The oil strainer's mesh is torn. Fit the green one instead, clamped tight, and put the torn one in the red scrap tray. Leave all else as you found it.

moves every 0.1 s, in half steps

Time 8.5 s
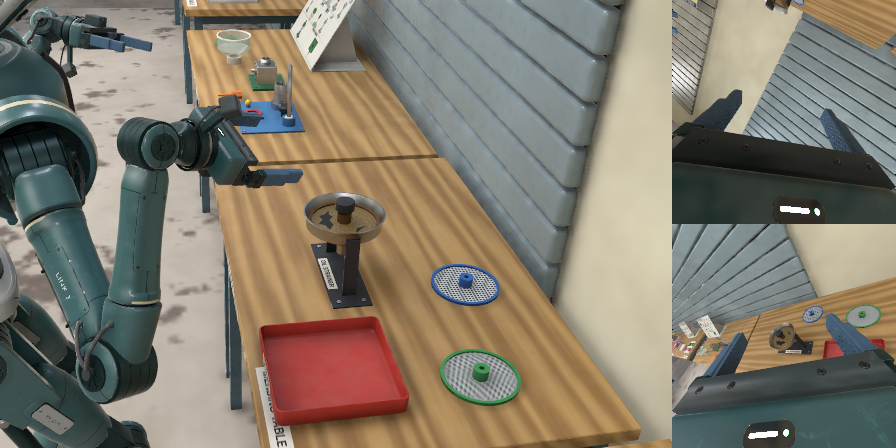C531 R485631514570529565555535425110e437684453 L399650667596507472525529592110e312697640

hold
B501498499
B505493495
B510486491
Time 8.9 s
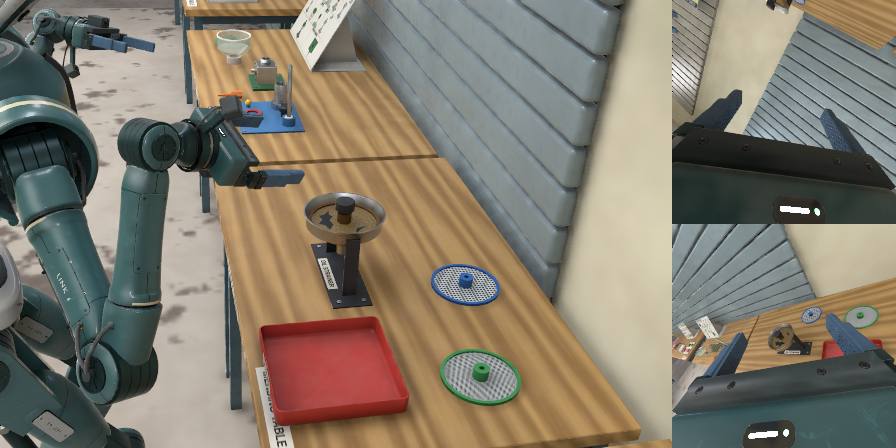C531 R487630512571529564555535424110e438684452 L402650665595506471526529592110e314697639

B514479487
B517473483
B520469480
B522467479
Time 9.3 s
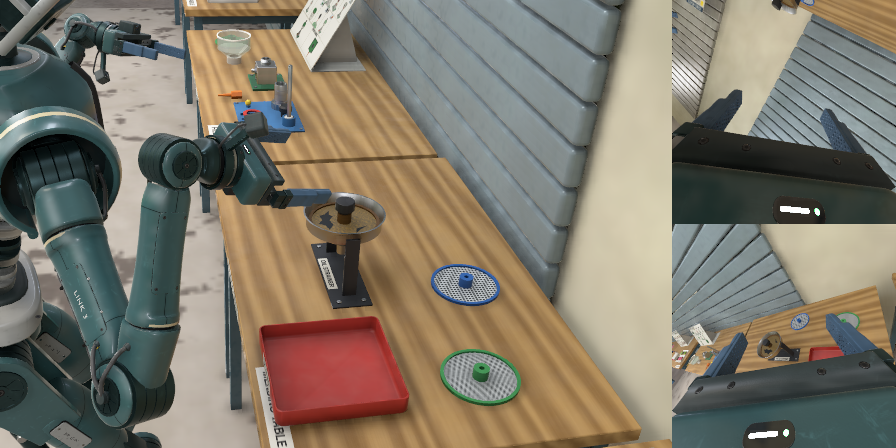C531 R498631499574529561550535421110e445684442 L421650656594507466531529591110e330697636

B522466479
B521467479
B520469481
B517474484
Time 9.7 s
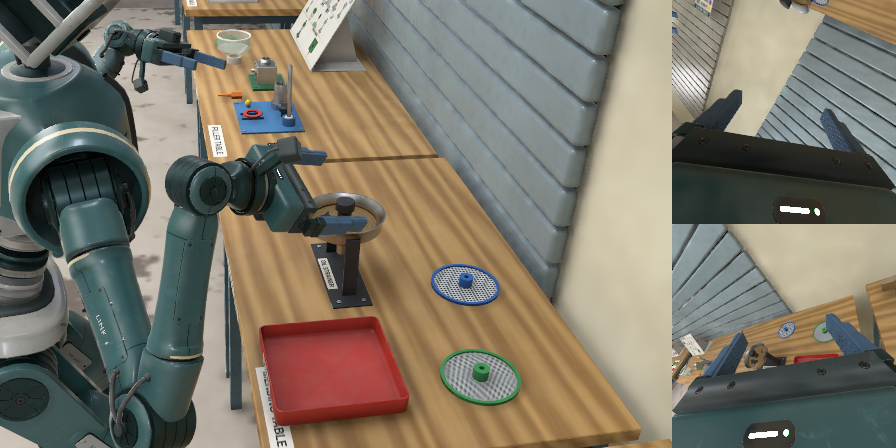C531 R510631483578529556546536418110e454684430 L443649645591507460536529588110e351697629

B513479487
B509486490
B505493495
hold
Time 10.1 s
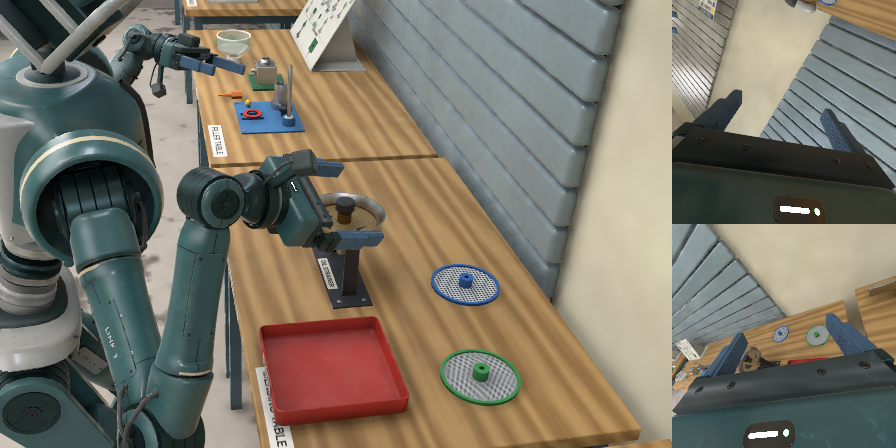C531 R515631476579529554544536417110e458684423 L451650640590507458538529588110e361697626

hold
hold
hold
hold
hold
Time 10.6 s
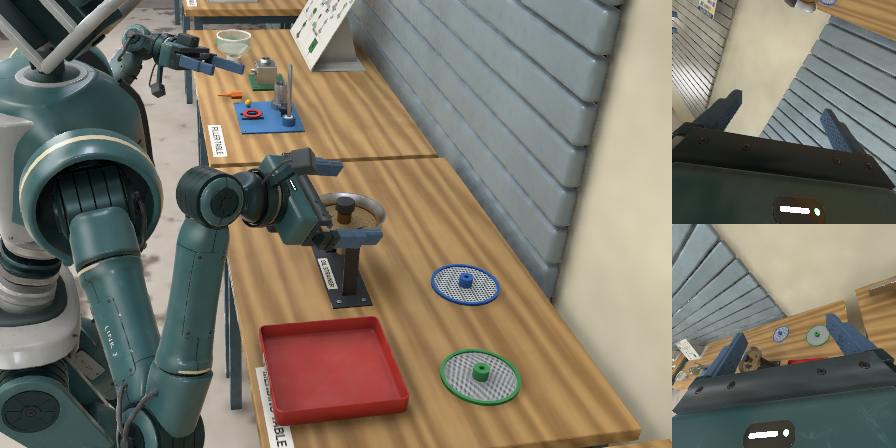C531 R514631477579529554544535417110e457684423 L451650640591507458538529588110e361697626

L504502499502502499500
L511504496504504499500
L517508494505506496500
L524512490509508495500e525508500
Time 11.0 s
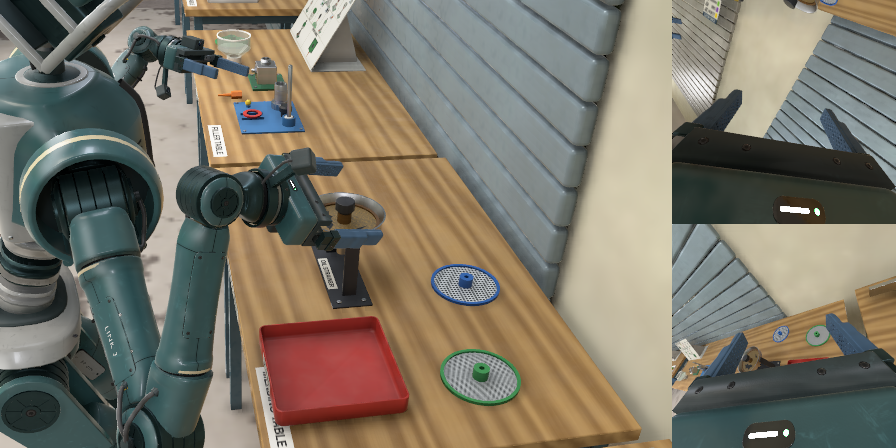C531 R514631477579529554544535417110e458684423 L454651639589506455542526587110e362697627

L531514485513510494500e534510501
L540516480514514491500e537508504
L547518476516516490500e542508507
L550518468520518489500e551506506
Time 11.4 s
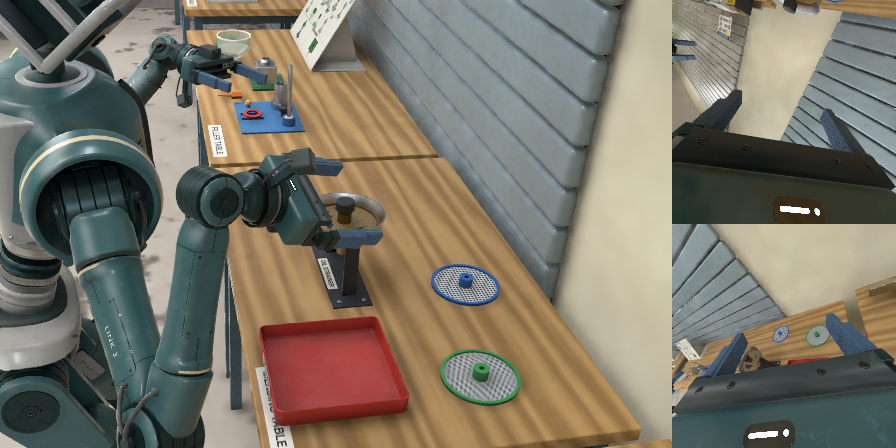C531 R514631477579529554544535417110e458684423 L463655634584506446553512584110e371699628

L556520460523522486500e557504506
L564520451526526485500e561500507
L567520443528528484500e566496507
L570520432531530481500
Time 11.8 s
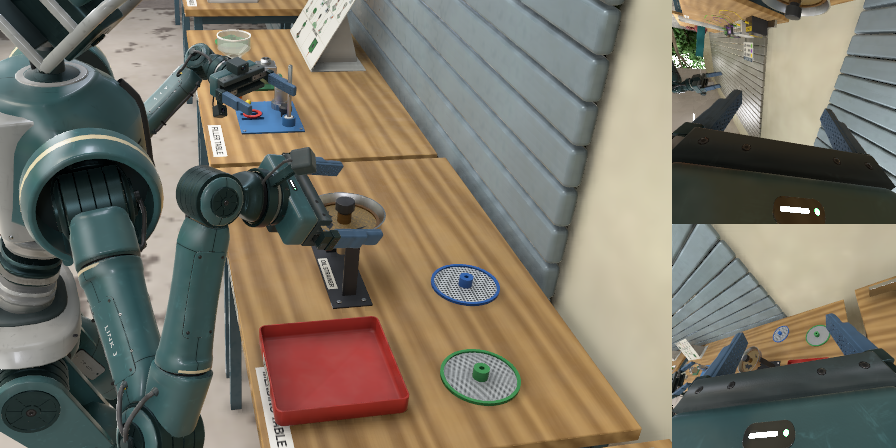C531 R514631477579529554544535417110e458684423 L477659623573509432569489572110e384699629

L569520424537534479500
L566520416540536476500
L564520410542538475500
L559522406544540474500e578472507
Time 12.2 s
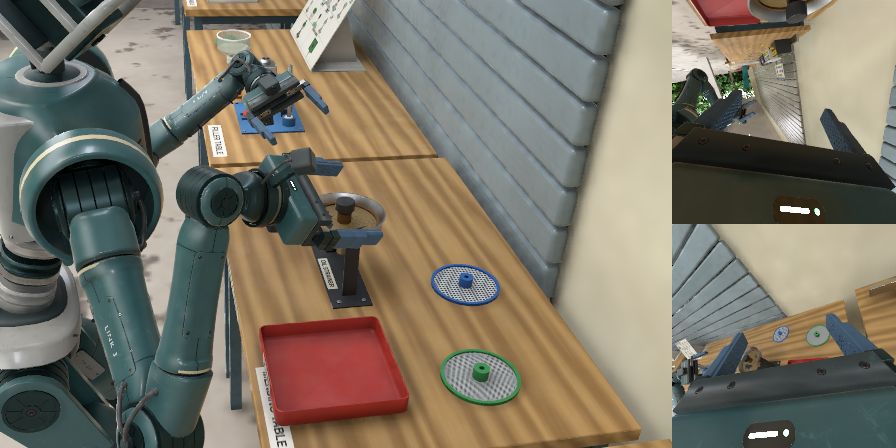C531 R514631477579529554544535417110e457684423 L492663604554521418580457542110e401696630

L552524404545544472500e577464510
L546528406549546471500e578458505
L540530412551546470500e575452502
L532534419551548470500e570448501
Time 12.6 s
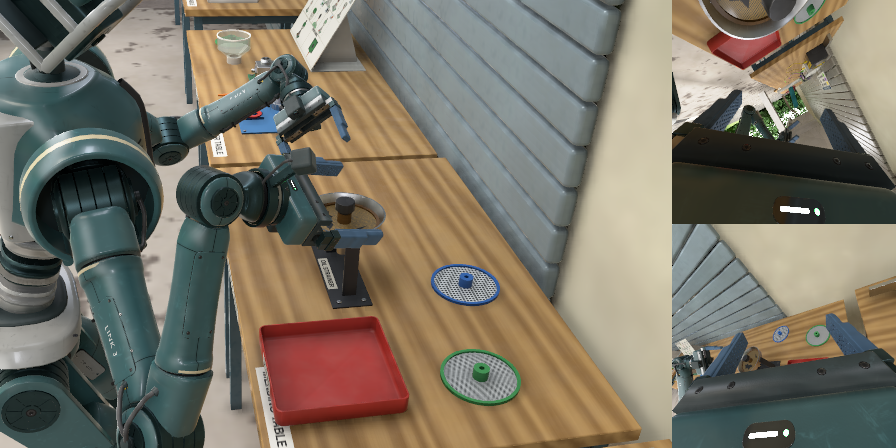C531 R514631477579529554544535417110e457684423 L501669584531543415574433493110e418687631

L525538432552548472500e568446500
L523542444552550474500e565440499
L520542459552550474500e558438497
L517542475551548476500e552436497
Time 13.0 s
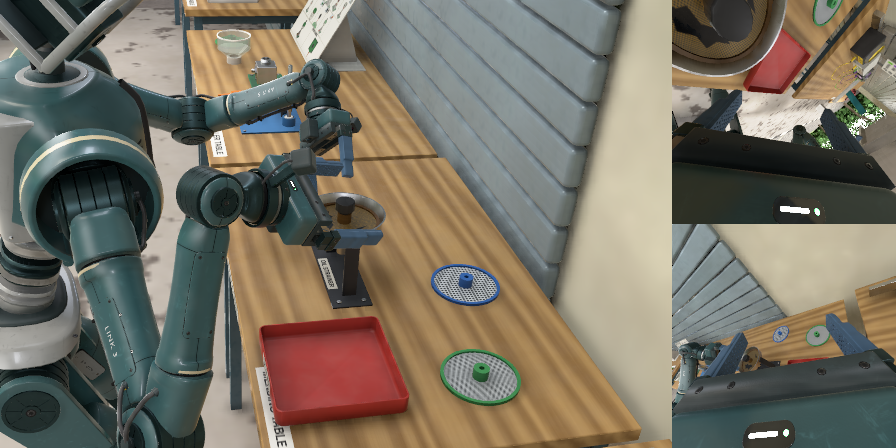C531 R514631477579529554544535417110e458684423 L506679573512570429547433442110e433674630

L514540491550546479500e545438495
L514536504551544483500e540434495
L514530516548542486500e536434494
L514526529545538489500e531442492
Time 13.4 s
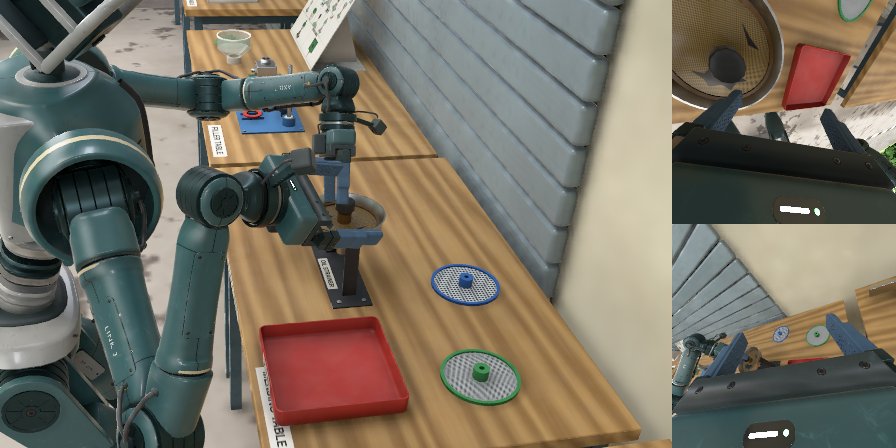C531 R514631477579529554544535417110e458684423 L509686574503590457515457411110e442660629

L514520535541534490500e526448491
L515512537538532493500e519446494
L512506542535528497500e516452492
L512502540533522497500e514460491
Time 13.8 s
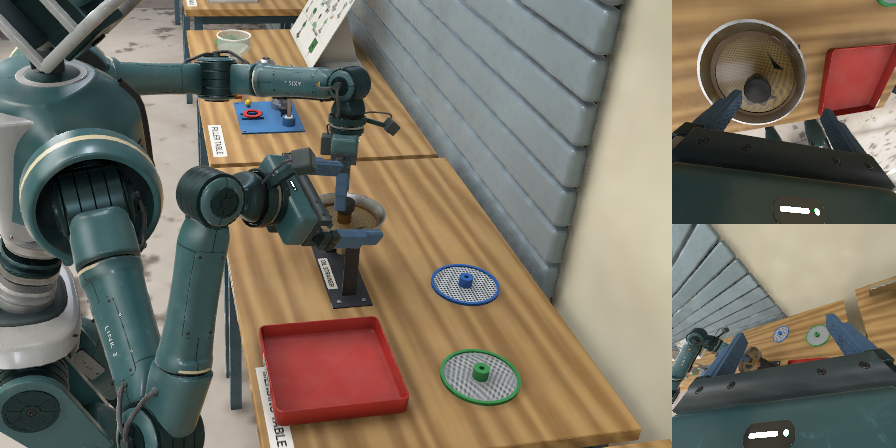C531 R514630477579529554544535417110e458684423 L512689582500598481494481402110e446649627

L510500537527518497500e511464494
L508496531521514499500e507470496
L507496525516512499500e507476496
L504498518511508501500
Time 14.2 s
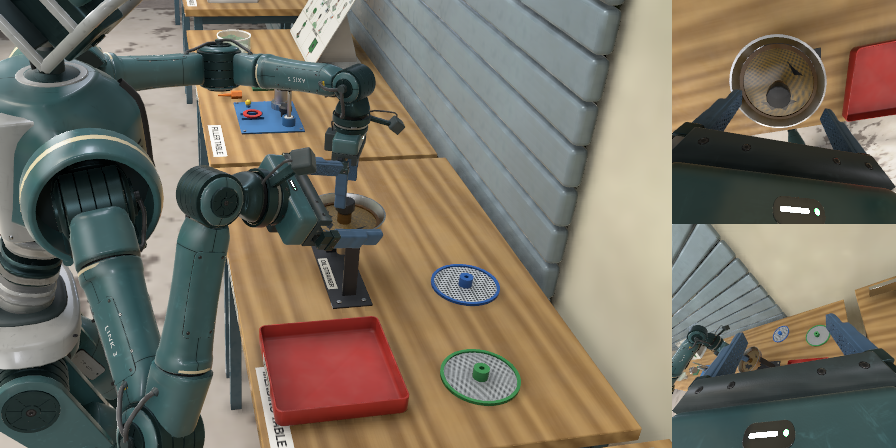C531 R514631477579529554544535417110e458684423 L514688589500600498482499402110e448643626

L501498510506504500500
hold
L500500500
hold
hold
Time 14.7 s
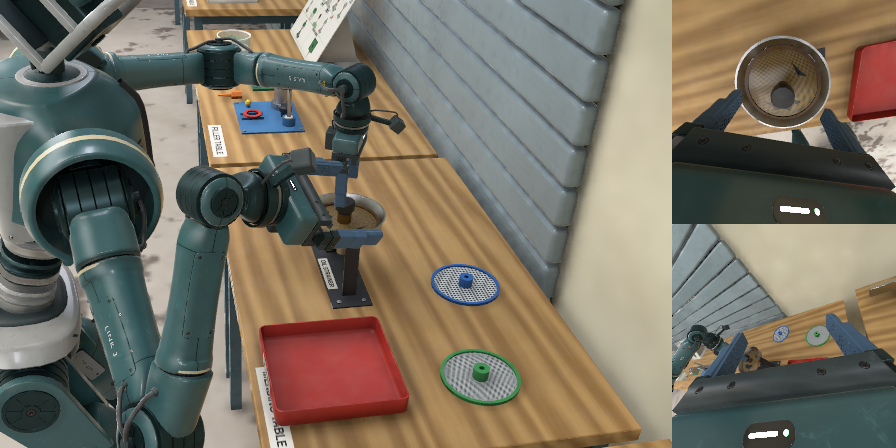C531 R514631477579529554544535417110e457684423 L514688590500600500481500402110e448642626

L501518502498506501460
L501536504498512501460
L501544504500514500460
L501538502500514500460
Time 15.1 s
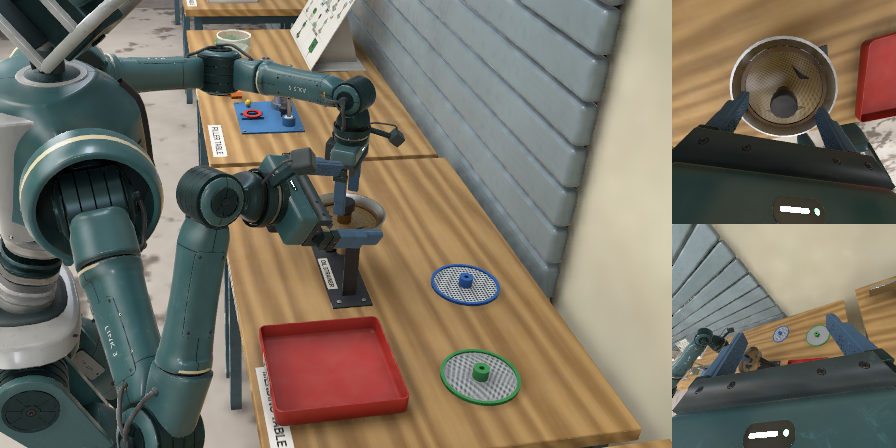C531 R514631477579529554544535417110e458684423 L514695591500600500472500404088e448645626

L500530500500514500460
L499522498500514500464
L500510500
L500504500
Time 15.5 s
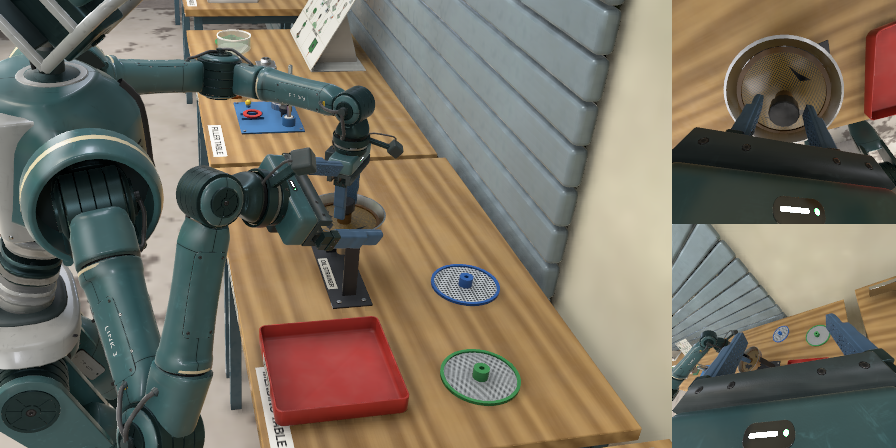C531 R514631477579529554544535417110e458684423 L514699591500600500465500406052e448647626

L500500500
L500500500500500500479
hold
hold
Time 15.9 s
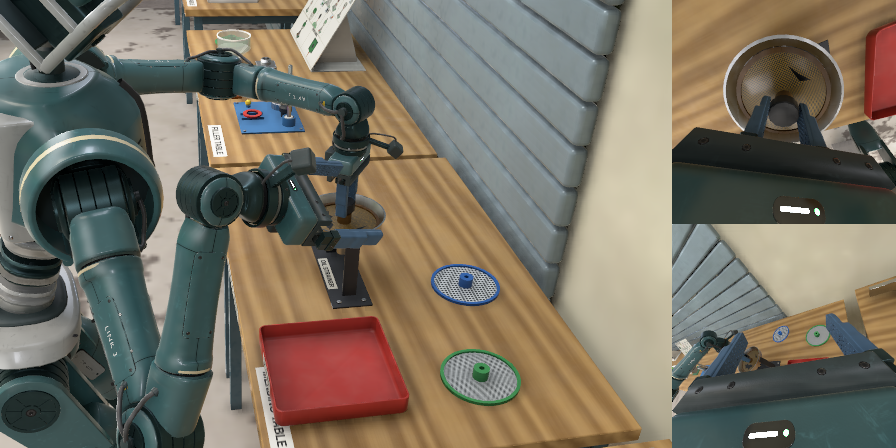C531 R514631477579529554544535417110e458684423 L514699591500600500465500406037e448647626

hold
L500500500500492500500
L500500500500454500500
L500500500500412500500
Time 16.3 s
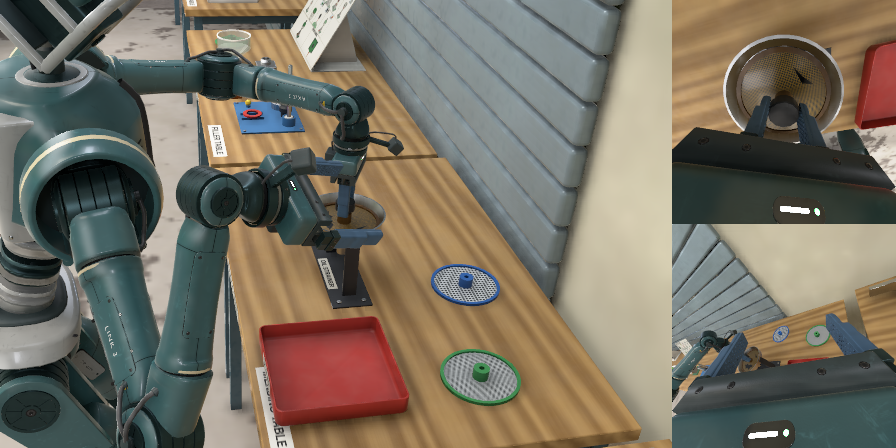C531 R514631477579529554544535417110e458684423 L514699591500600500488500401037e448647626

L500500500500392500500
L500500500500390500500
L500500500500390500500
L500500500500388500500
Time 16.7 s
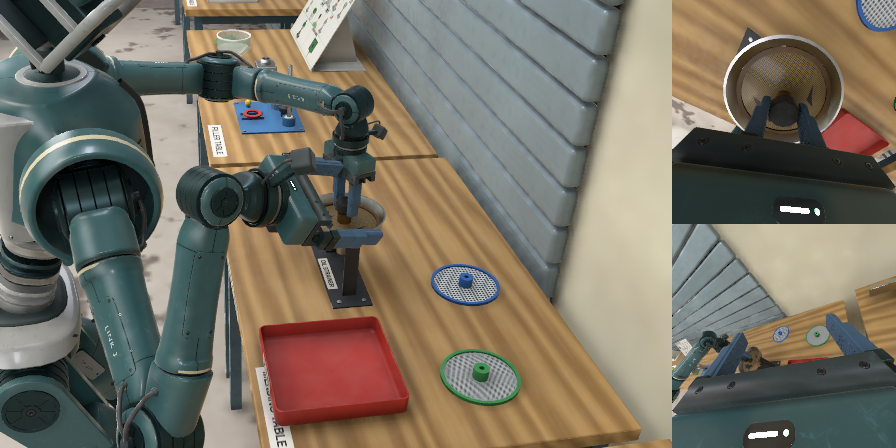C531 R514631477579529554544535417110e458684423 L514699591500600499565499424037e447648626

L502500499501388502500
L501500497501390502500e499512496
L501500497503388501500
L502500499501390502500
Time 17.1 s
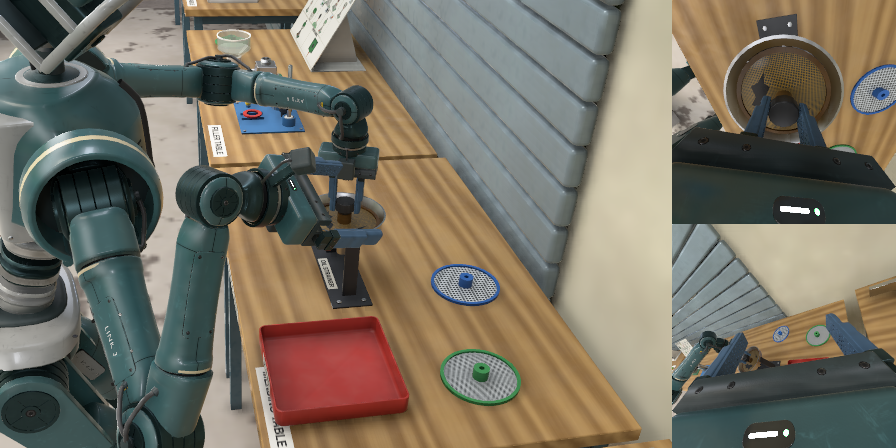C531 R514630477579529554544535417110e458684423 L514699591501600500600499497037e447650626

L502500499500390500500
L502500499500388500500
L504500499500388500500
L504500499500388500500e503514490
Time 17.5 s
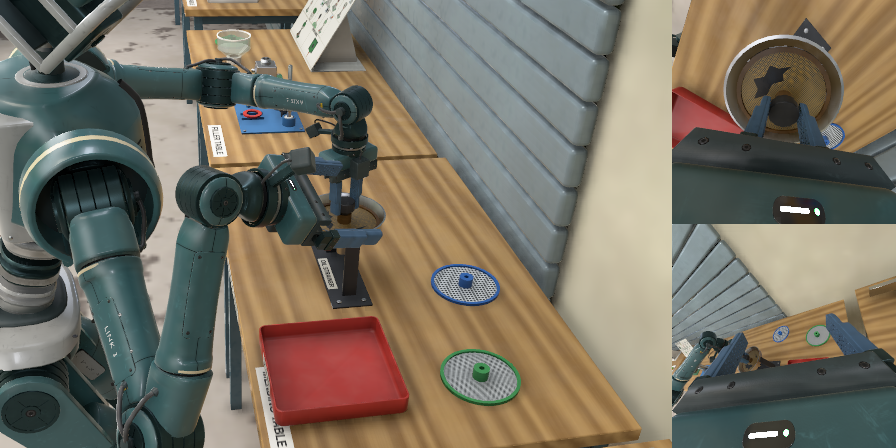C531 R514630477579529554544535417110e458684423 L513699591501600500569499572037e447652626

L504500499500388500500
L504498499500388500500
L504498499500388500500
L504498501500390500500
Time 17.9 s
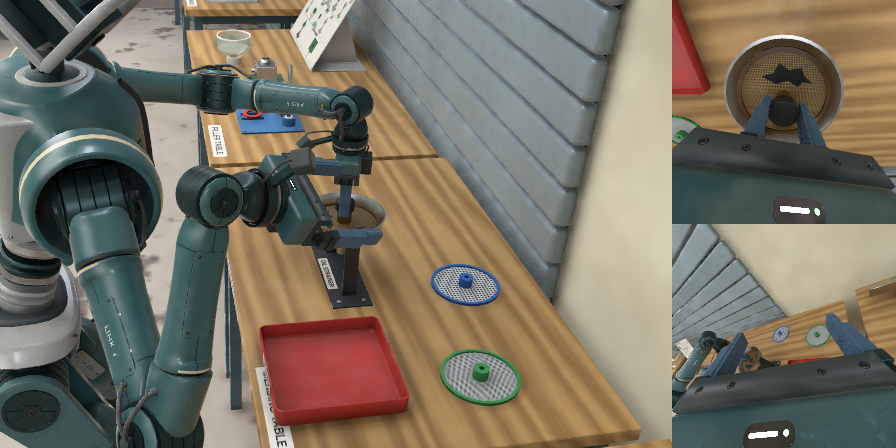C531 R514631477579529554544535417110e457684423 L513699591500600500493500600037e447655624

L504498501500390500500
L504498501500388500500
L504498501502388499500e501518489
L504498501502386499500
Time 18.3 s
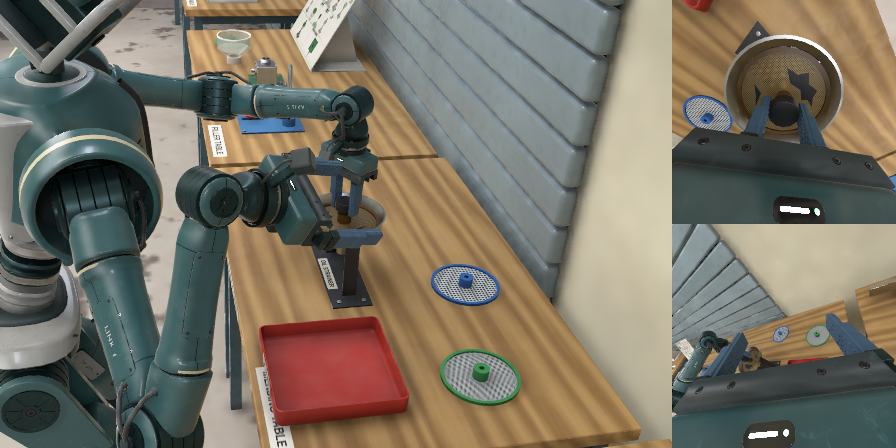C531 R514631477579529554544535417110e457684423 L513699590500600500421500562037e447658623

L504498501502388499500e502504495
L503498501502390499500e501494502
L503498503503390501500
L503498501501388502500
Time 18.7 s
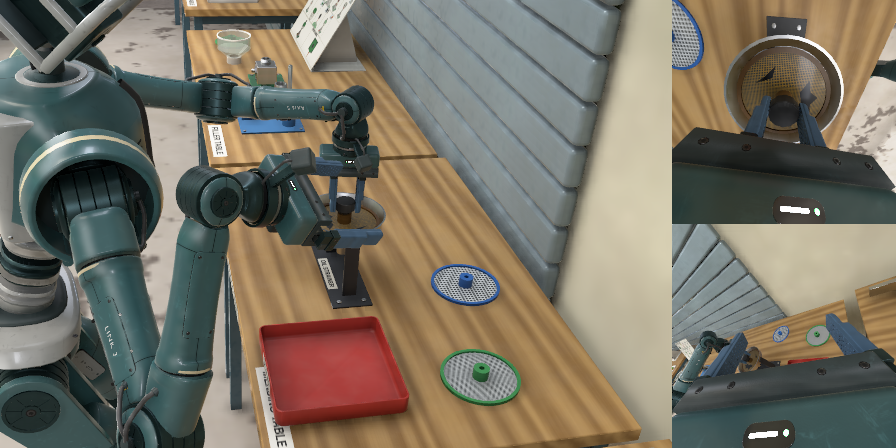C531 R514630477579529554544535417110e458684423 L514699590500600500401500484037e447659622

L503498501501388502500
L503498501501396502500
L501498502500434500500
L501498502500476500500
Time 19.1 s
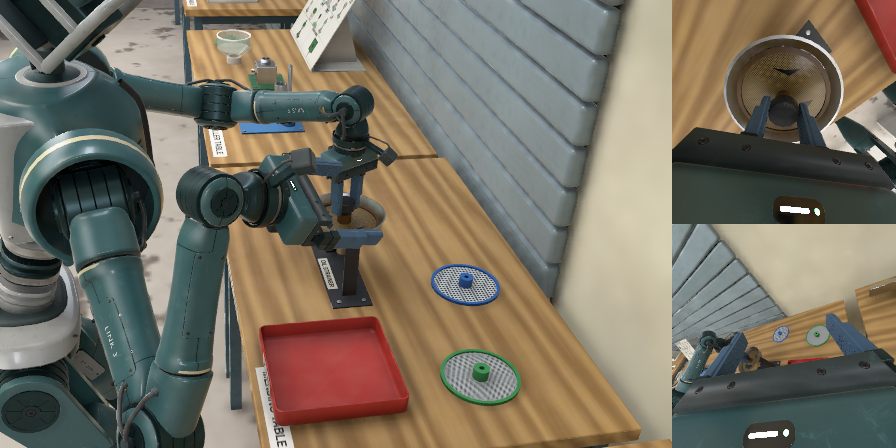C531 R514631477579529554544535417110e458684423 L514699590500600500428500431037e447661621

hold
hold
L501498502500550500514
L501500502500600500509
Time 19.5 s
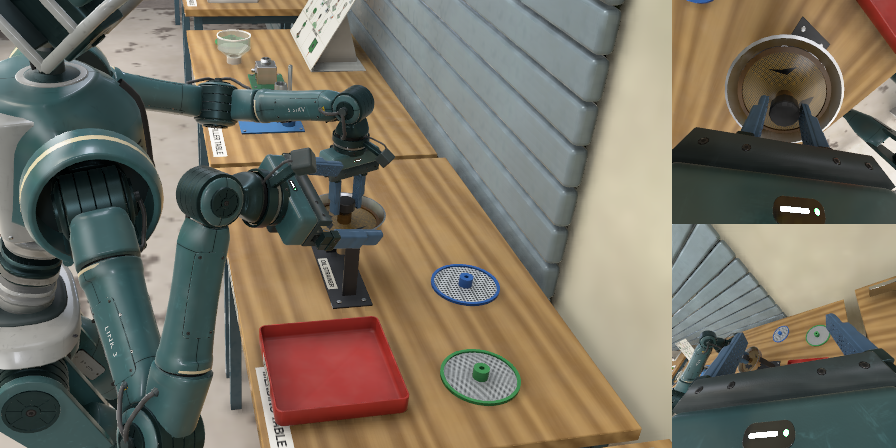C531 R514631477579529554544535417110e458684423 L514699591500600500413500450046e447661621

L500500500500618500500
L500500500500620500500
L500500500500620500500
L500500500500618500500
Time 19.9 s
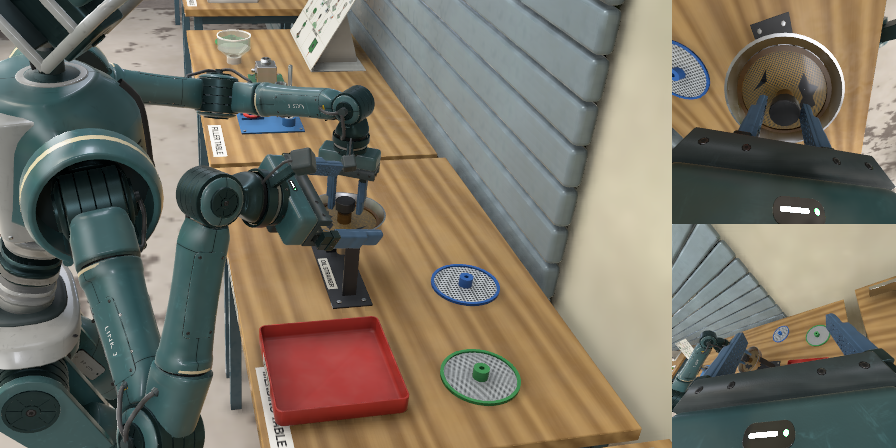C531 R514631477579529554544535417110e458684423 L514699591500600501407500536046e447657623

L500500500500618500500
L500500500500620500500
L500500500500618500500
L500500500500620500500
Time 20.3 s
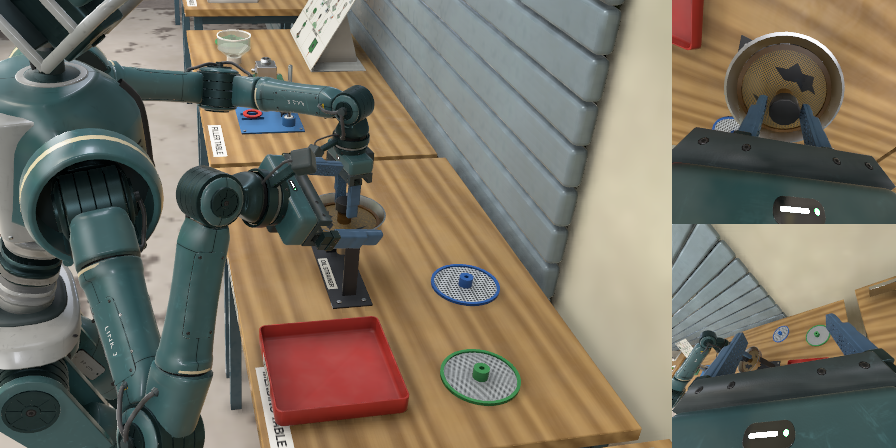C531 R514631477579529554544535417110e458684423 L514699591500600501469499595046e447653624

L500500500498620501500e501496502
L502498499498620501500
L499500498500618500500
L500500500499620498500
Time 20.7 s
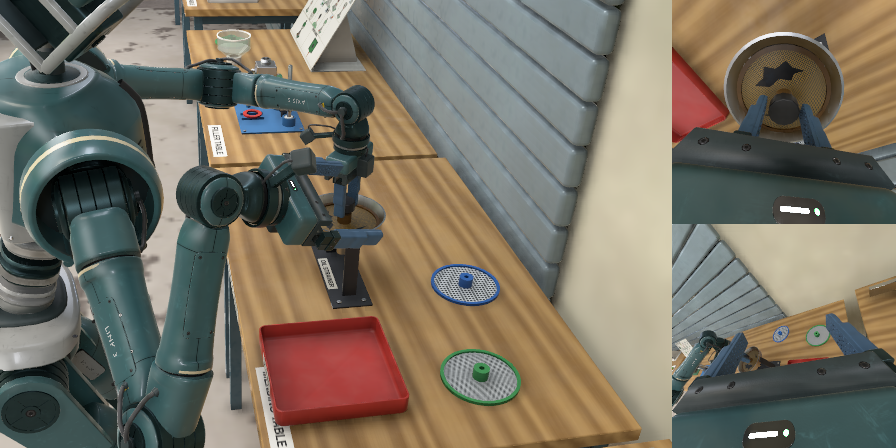C531 R514631477579529554544535417110e458684423 L514699591500600500555500584046e447652625

L500500500500620500500
L500500500500620500500
L500500500500618500500
L500500500500620500500
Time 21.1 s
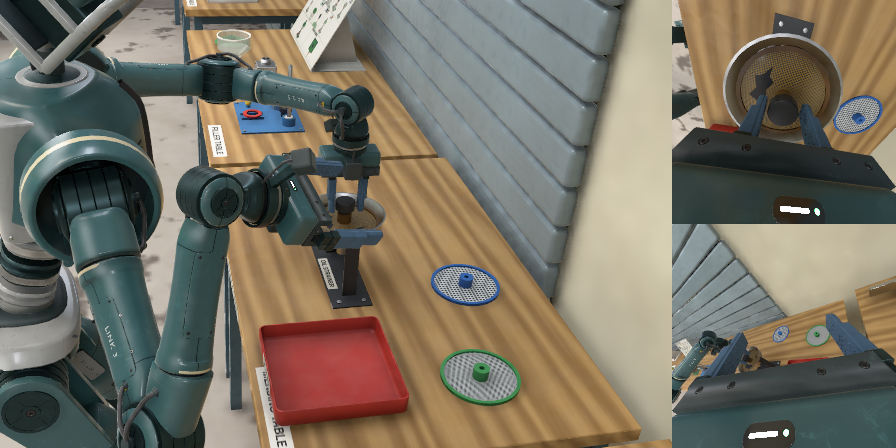C531 R514631477579529554544535417110e458684423 L514699591500600500600499509046e447649626

L500500500498620501500
L500500500498618501500
L500500500500618500500
L500500500500618500500
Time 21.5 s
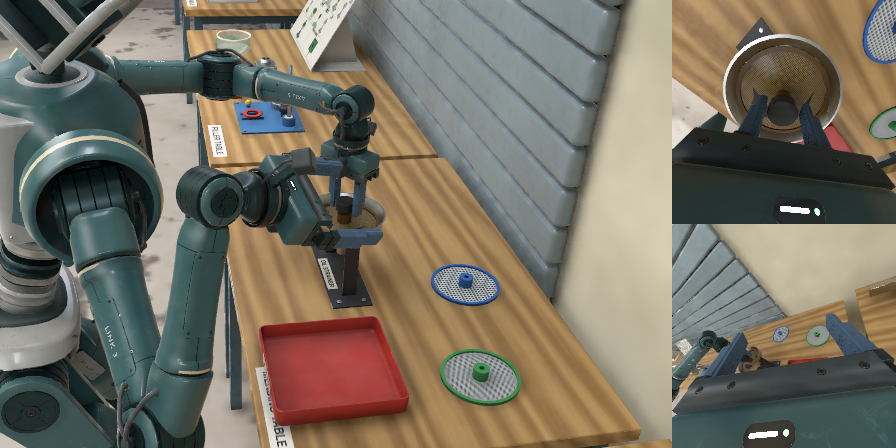C531 R514631477579529554544535417110e458684423 L514699591500600500569500428046e447647626

L500500500500620500500
L500500500500604500480
L500500500500520500500
L500500500500430500500
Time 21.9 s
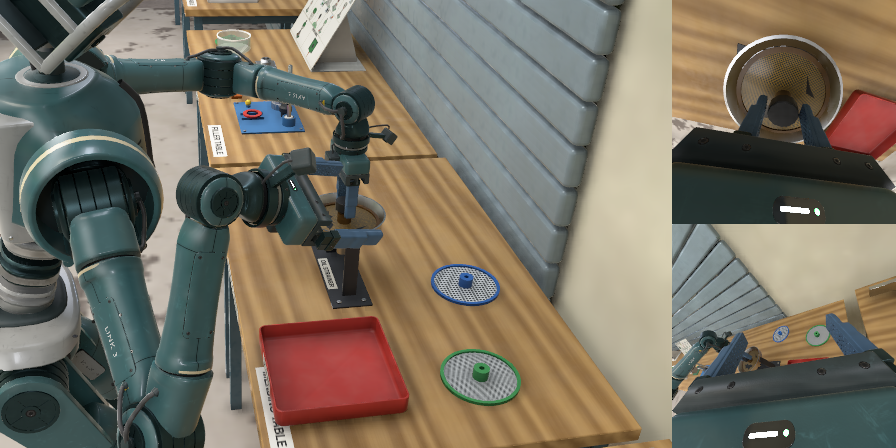C531 R514631477579529554544535417110e458684423 L514699591500600500537500407046e448646626

L500500500500390500500
L500500500500382500500e497516499
L500500500500380500500
L500500500500380500500
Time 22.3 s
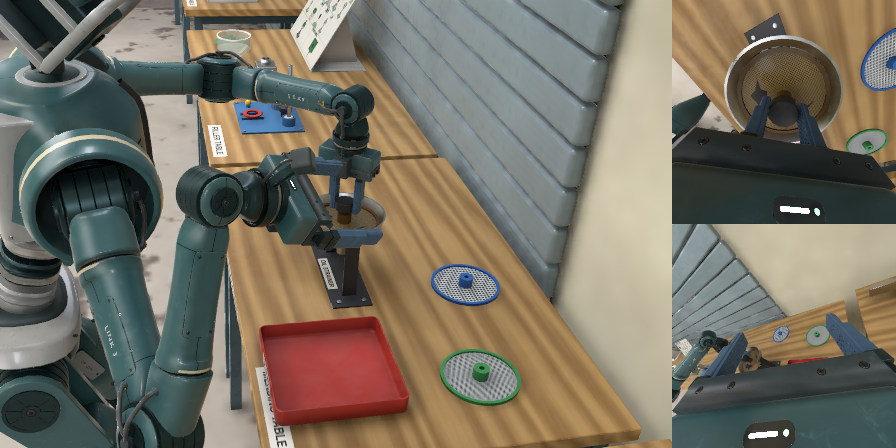C531 R514630477579529554544535417110e458684423 L514699591500600500595500470037e447649626

L501500497500380500500
L501500497500380500500
L501500497500382500500
L503500497500382500500
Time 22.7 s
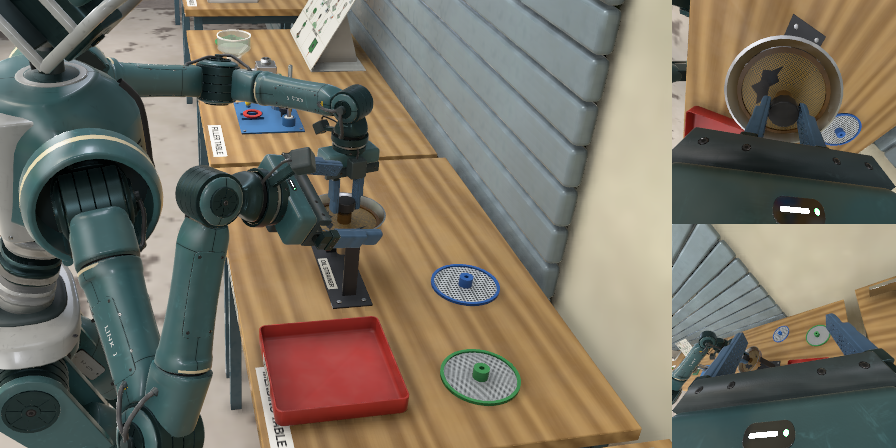C531 R514630477579529554544535417110e458684423 L513699591500600500583500555036e447650626

L504500499500382500500
L504500499500380500500
L504500499500380500500
L506500498500380500500
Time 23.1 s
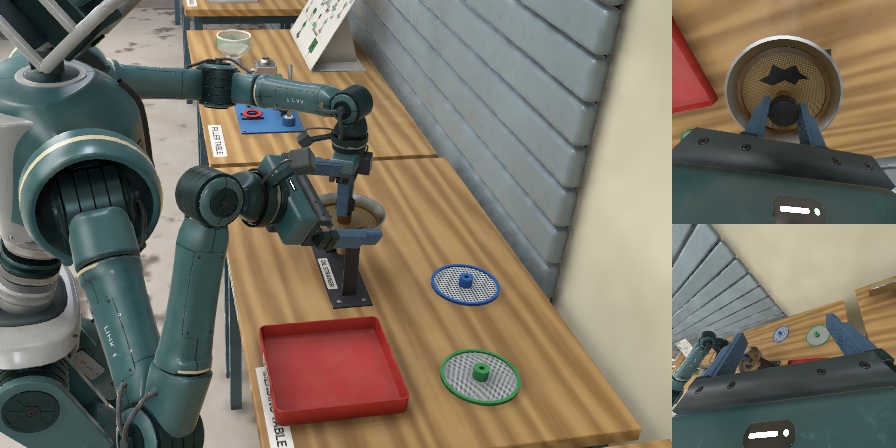C531 R514630477579529554544535417110e458684423 L513699591500600500510500600036e447652625

L506500500502380499500
L504500501502380499500e501516491
L504500501502382499500
L505500502502380499500
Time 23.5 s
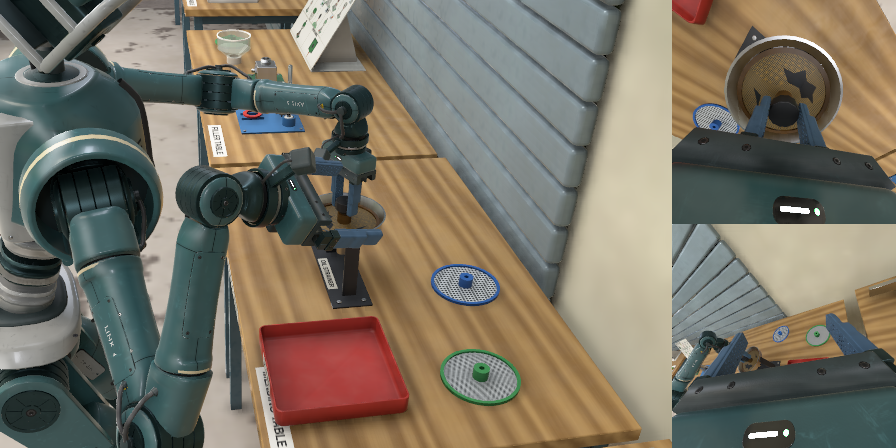C531 R514630477579529554544535417110e457684423 L513699590500600500428500570036e447655624

L505500502502380499500
L505500502503380501500
L503500503503380501500
L503500503503380501500
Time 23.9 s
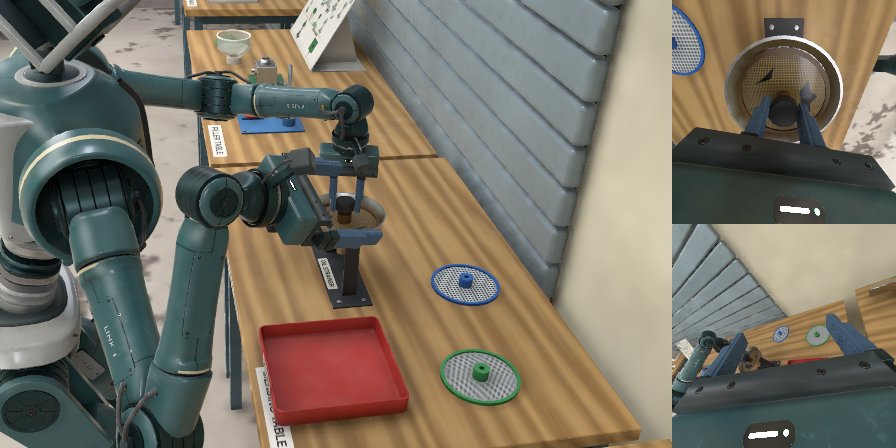C531 R514631477579529554544535417110e457684423 L514699590500600500401500488036e447658623

L503500503501380502500
L501500504501388502500
L501500502501430502500
L501500502501474502500
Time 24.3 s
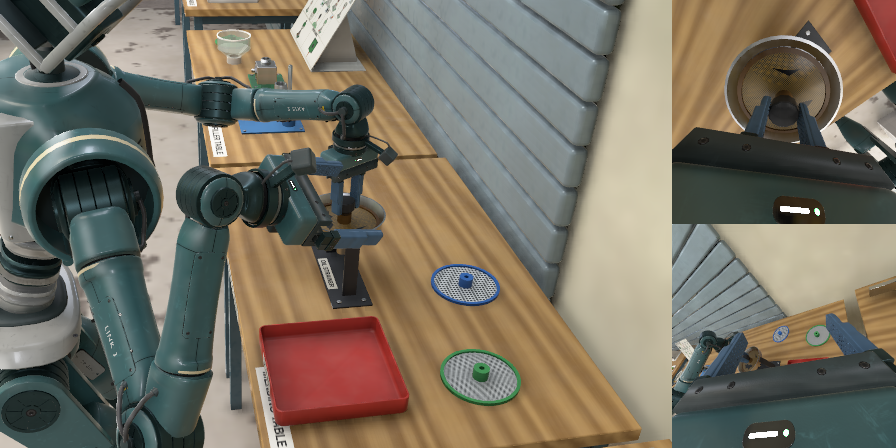C531 R514631477579529554544535417110e457684423 L514699590500600500428500431036e447660621

hold
hold
L501500502500550500514e502500499
L501500502500600500509
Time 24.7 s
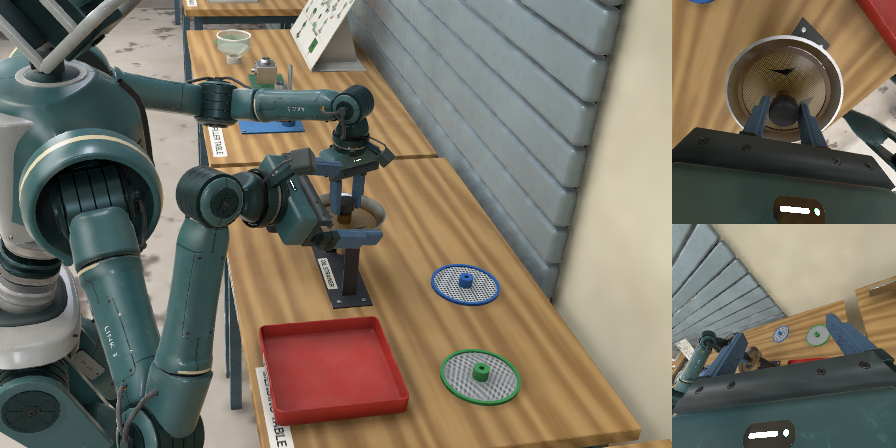C531 R514631477579529554544535417110e457684423 L514699590500600500420500440039e447660621

L501500502499620503500
L500500500501618502500
L500500500500620500500
L498500501500620500500
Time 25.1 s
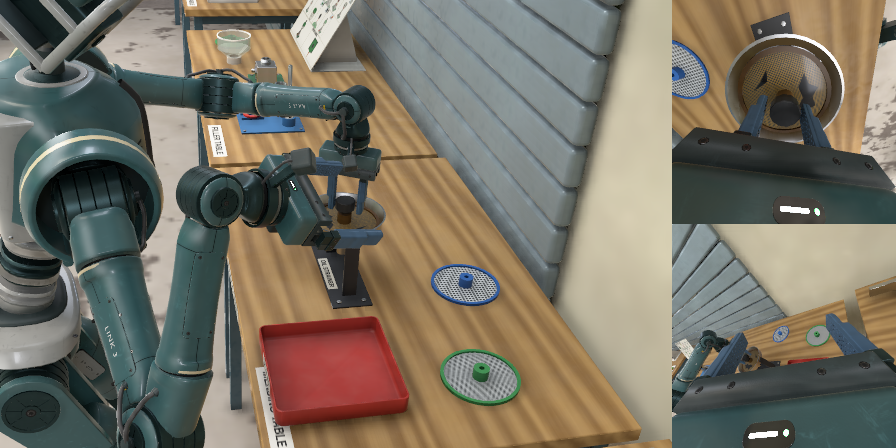C531 R514631477579529554544535417110e458684423 L514699591499600501407499536045e448657623

L500498500500620500500
L500500500498618501500
L500500500498620501500
L500500500499618498500
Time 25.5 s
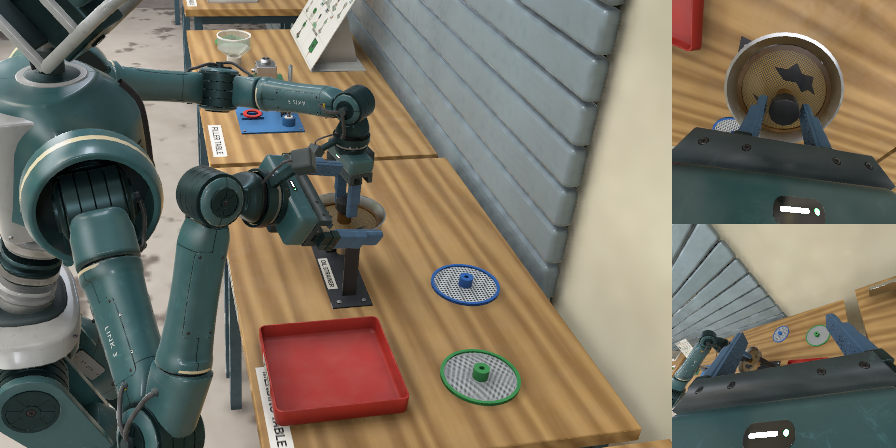C531 R514631477579529554544535417110e458684423 L514699591500600501469499595045e448653624

L500500500499620498500
L500500500500620500500
L500500500500618500500
L500500500498618501500
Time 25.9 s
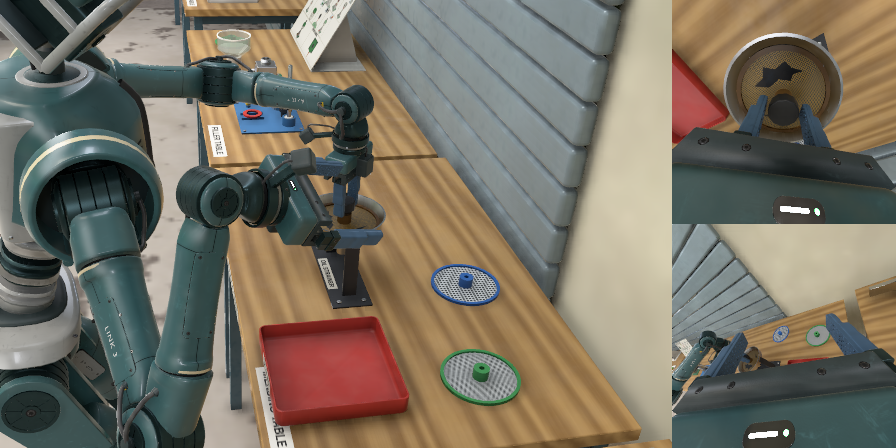C531 R514631477579529554544535417110e458684423 L514699591501600500556499583045e447651626

L500500500498618501500
L502500499500618500500
L500500500500618500500
L499500498500620500500
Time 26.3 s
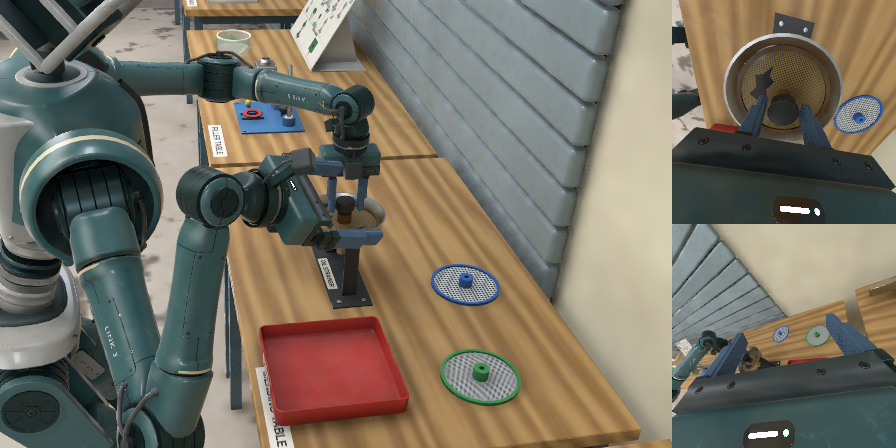C531 R514631477579529554544535417110e458684423 L514699591500600500600500509045e447649626

L500500500500620500500
L500500500498620501500e500500500
L500500500498618501500
L500500500500618500500
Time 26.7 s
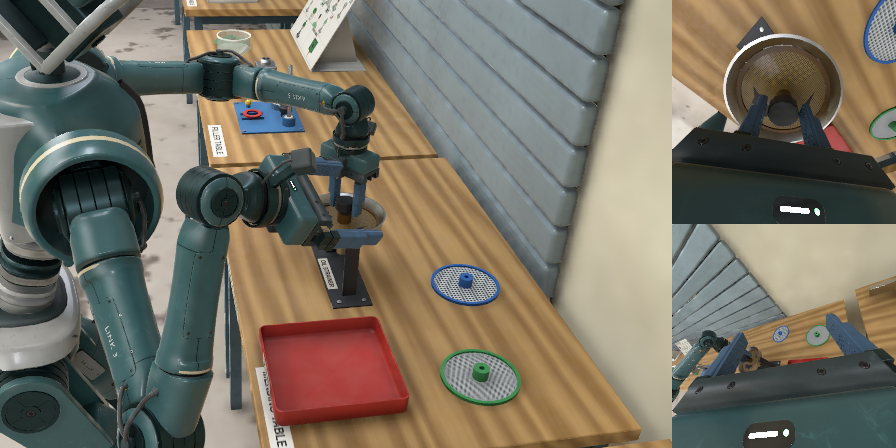C531 R514631477579529554544535417110e458684423 L514699591500600499570500428045e447648626

L500498500499620498500
L500500500500604500480
L500500500500520500500
L500500500500430500500
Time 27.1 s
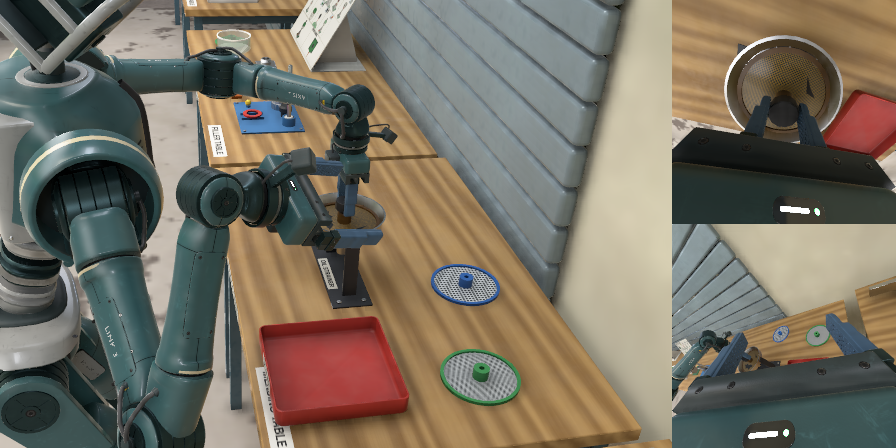C531 R514631477579529554544535417110e458684423 L514699591500600500537500407037e448646626

L499500498500390500500
L499500498500382500500
L499500498500382500500
L501500497500380500500
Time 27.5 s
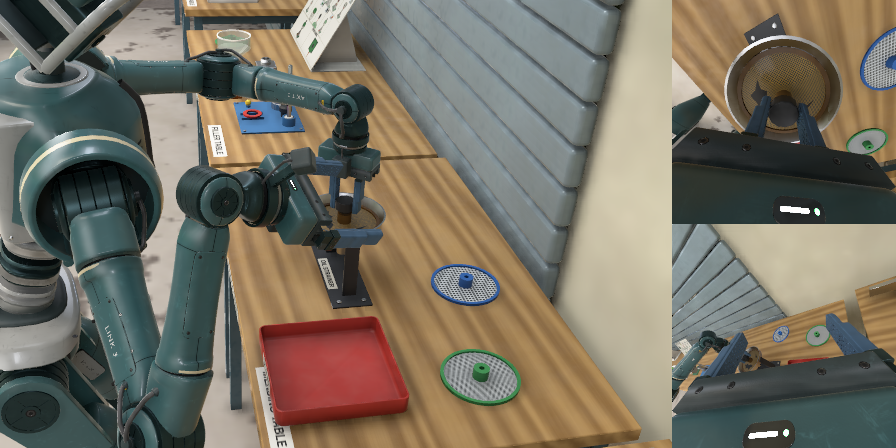C531 R514631477579529554544535417110e458684423 L514699591500600500595500469036e447648626

L501500497500380500500
L501500497500380500500e501514496
L501500497500380500500
L503500497500380500500
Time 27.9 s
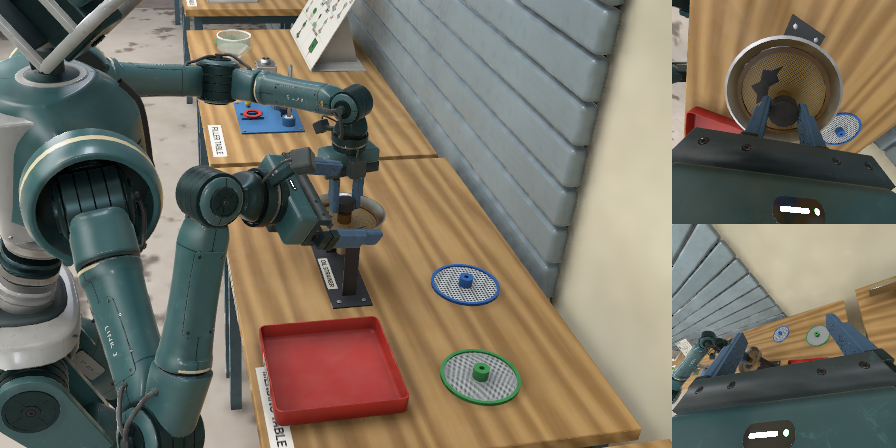C531 R514630477579529554544535417110e458684423 L513698591501600500583499555036e447650626

L503500497500380500500
L504500499500382500500
L504500499500380500500
L504500499500380500500
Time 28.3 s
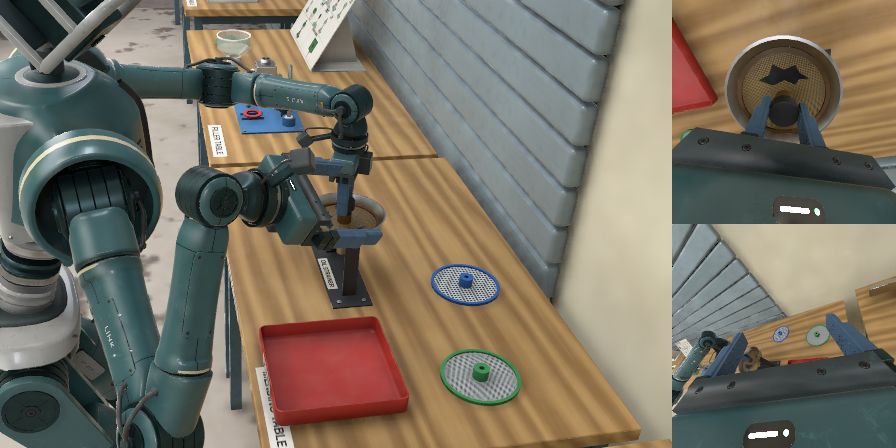C531 R514630477579529554544535417110e458684423 L513698591500600500509500600036e447652625

L506500500500380500500
L504500501500380500500e503516490
L504500501502382499500
L504500501502380499500
